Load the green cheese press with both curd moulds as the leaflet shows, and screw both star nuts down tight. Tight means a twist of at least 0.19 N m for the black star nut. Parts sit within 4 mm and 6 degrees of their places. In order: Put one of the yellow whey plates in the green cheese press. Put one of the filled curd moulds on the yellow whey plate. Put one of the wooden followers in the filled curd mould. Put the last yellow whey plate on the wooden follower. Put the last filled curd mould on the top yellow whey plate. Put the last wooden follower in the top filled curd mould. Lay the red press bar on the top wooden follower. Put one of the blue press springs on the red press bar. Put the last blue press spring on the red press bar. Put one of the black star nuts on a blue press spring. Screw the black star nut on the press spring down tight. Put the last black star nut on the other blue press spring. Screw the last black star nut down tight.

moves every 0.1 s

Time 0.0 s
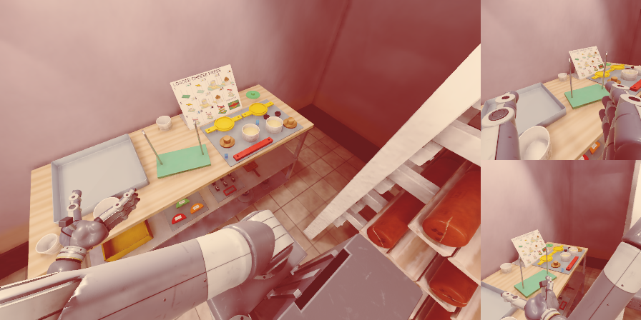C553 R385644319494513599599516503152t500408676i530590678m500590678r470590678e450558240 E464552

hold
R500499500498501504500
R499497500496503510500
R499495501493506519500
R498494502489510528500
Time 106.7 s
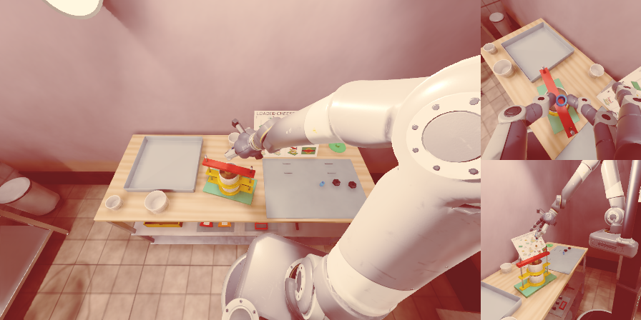C556 R493649368456578544571500571016t500480675i530600674m500519678r470600674e551524274 E519555

R466500509500507501500
R471502508500506500500
R469504510501506500500
R463511511500507500500e480510523
R460517512500507500500e475513528
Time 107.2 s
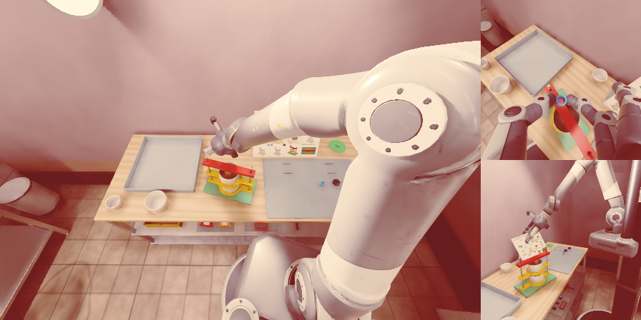C556 R475652373461578549579501561016t500480675i530600674m500519678r470600674e543528284 E519555

R460522511501507500500e480518534
R467524509501506500500e487521536
R482522506500504500500e495518530
R493516503
R499508501
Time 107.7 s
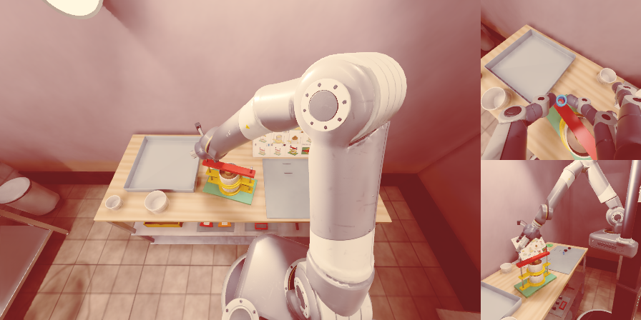C556 R461664377466578553584500554016t500480675i530600674m500519678r470600674e536537299 E519555

hold
R500500499
hold
hold
R501501500
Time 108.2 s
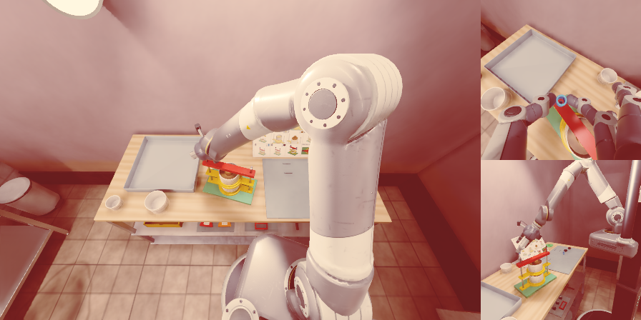C556 R460665377466578553584500554016t500480675i530600674m500519678r470600674e537538300 E519555

R501502500
R501504500
R500505500
R500506500
R500505500
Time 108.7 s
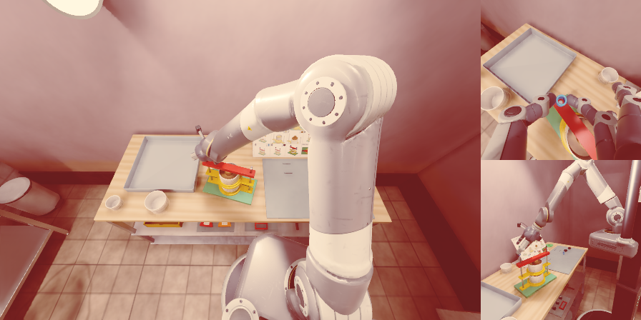C556 R461667377466578553584500554016t500480675i530600674m500519678r470600674e537539303 E519555

R500506500
R500506500
R500505500
R501503500
R501501499
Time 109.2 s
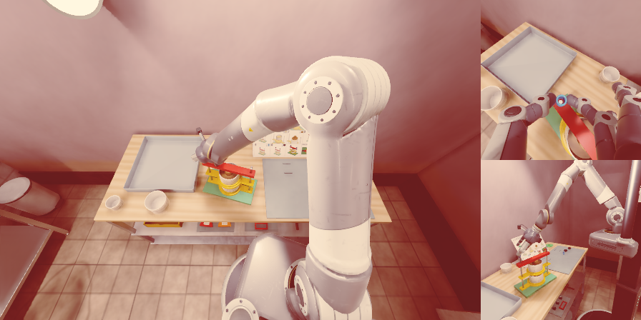C556 R461670377466578553584500554016t500480675i530600674m500519678r470600674e538541305 E519555

hold
hold
R500507500t500505499m500491497
R500515500t500507498i500498501m500487495r500498501
R500520500t500508498i500497502r500497502
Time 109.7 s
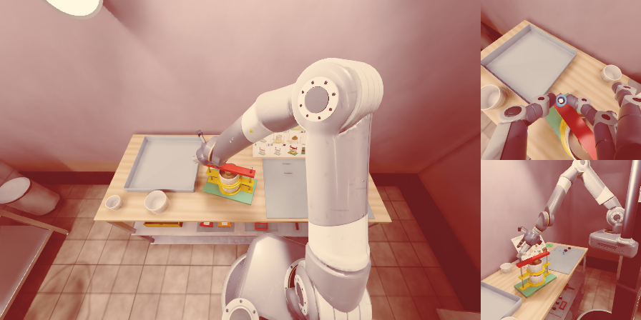C556 R461673377466578553584500554016t500480676i530600674m500519678r470600674e539543309 E519555

R499520500t500506498i500497501m500490496r500497501
R500516500500500500500t500502499i500500499m500497499r500501500
R500511500t500499500i500502499m500501500r500502499
R500505499t500498500m500503500
Rt500497500m500504500
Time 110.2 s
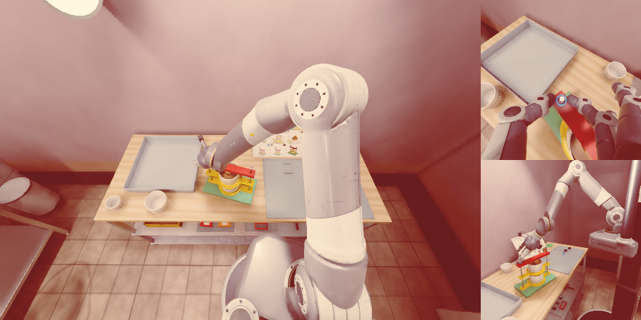C556 R460681377466578553584500554019t500478676i530600674m500521678r470600674e539549315 E519555

Rt500495500m500504500
Rt500491500i500512493m500508500r500512493
Rt500492500i500516490r500516490
Ri500516489r500516489
Ri500514490r500514489
